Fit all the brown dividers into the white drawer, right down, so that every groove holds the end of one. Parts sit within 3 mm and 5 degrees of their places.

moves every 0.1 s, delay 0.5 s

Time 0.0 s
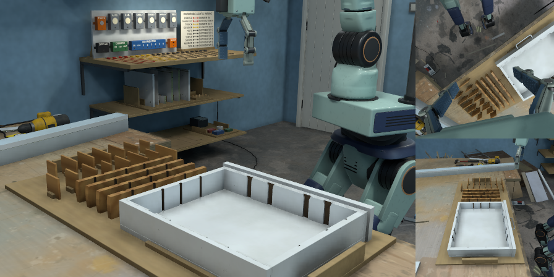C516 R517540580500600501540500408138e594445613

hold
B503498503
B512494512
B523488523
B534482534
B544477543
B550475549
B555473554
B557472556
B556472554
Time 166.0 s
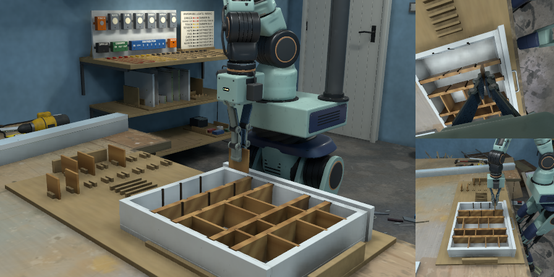C516 R519586522499600502571499571004e511456584

hold
hold
hold
R500507501500499500500
R500515501
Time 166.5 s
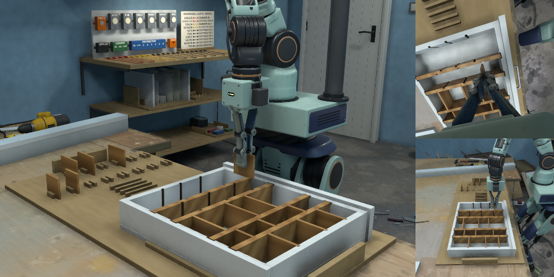C516 R520587521500600501571500571004e511456583

R500515500
R500511500499500501500
R500507500
R500504500
R500502500
hold
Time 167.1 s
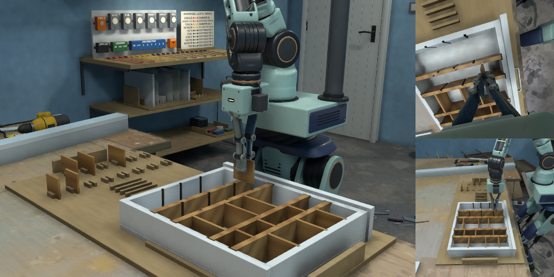C516 R520592521500600501570499572004e509458581

hold
R499501499
R500501500
R500500501
R500500501
R499501500
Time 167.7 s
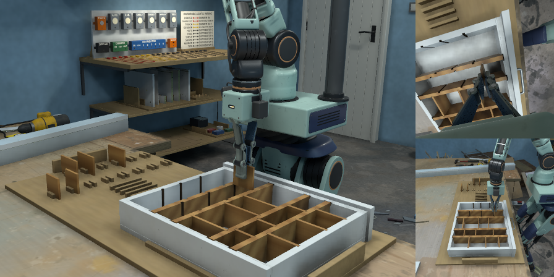C516 R520594521499600500570501572004e509459578

hold
R500501500
R501501500
hold
hold
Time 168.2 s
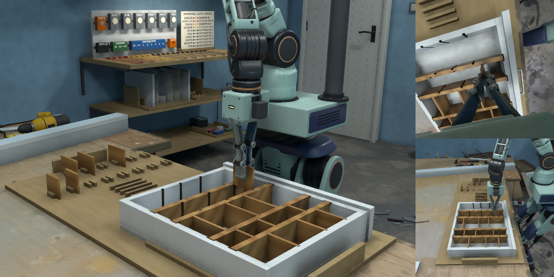C516 R520595521499600500570501572004e509459578

hold
R500504500
R500510500e493507494
R500516500e491510489
R500519500e494510487
R500519500e497510486
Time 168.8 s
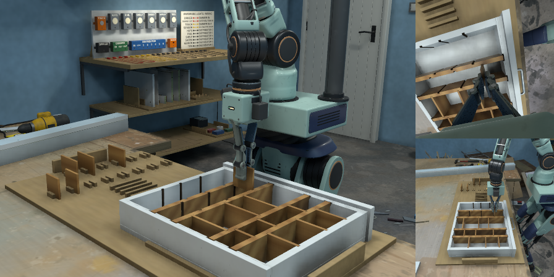C516 R520595521499600500570501572004e509459578

R500517500500500500500
R500513500
R500509500
R500506500
R500503500
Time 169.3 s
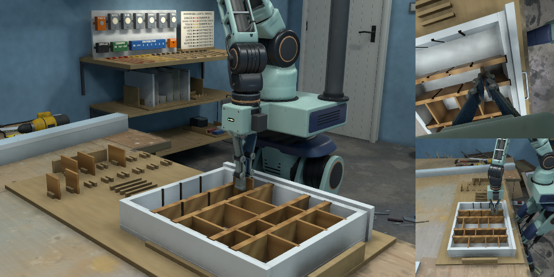C516 R520604521499600500570500572004e506464572

R500503500
hold
hold
R500500500
hold
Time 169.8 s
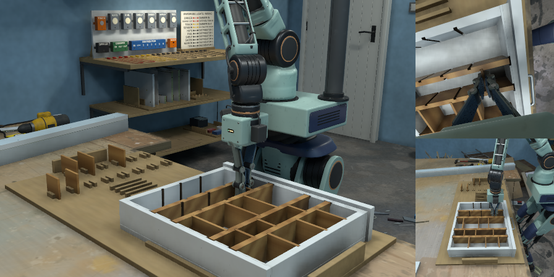C516 R520608521499600500570501572004e505466569

hold
hold
R500500500500500500518
hold
hold
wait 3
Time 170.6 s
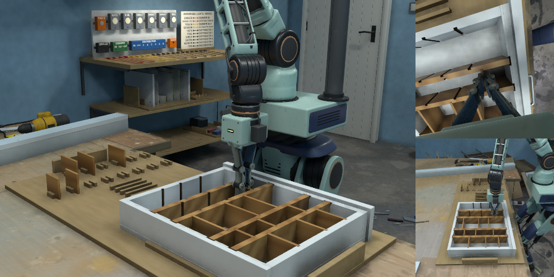C516 R520608521499600500570500572005e505466569

R500497500
R500489500
R499480501
R494471502
R485470505
R469480509
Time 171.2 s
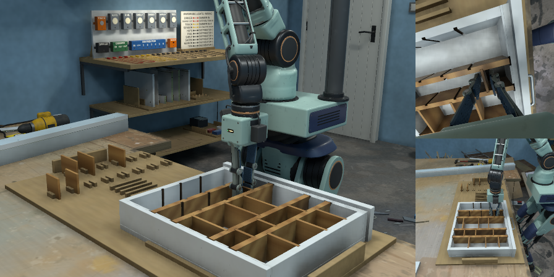C516 R520607521499600500570500572024e505466569

R454490514
R443497517
R436499520
R434501521
R434500521
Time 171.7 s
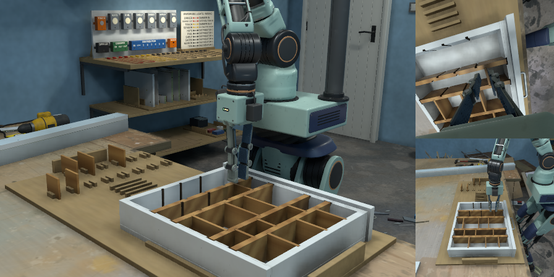C516 R513594523499600500570501572024e506459581

R435500520e475513523
R434500520
R435500520
R436500520
R435500521
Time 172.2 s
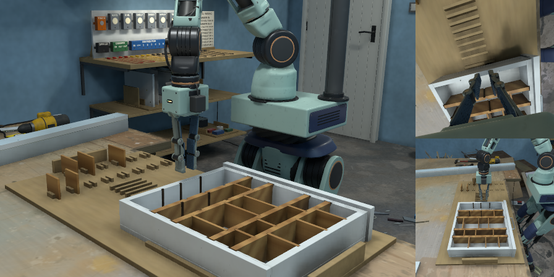C516 R479594533500600500570500572024e494462594

R434501521
R436501519
R442503517
R450508516
R463511512
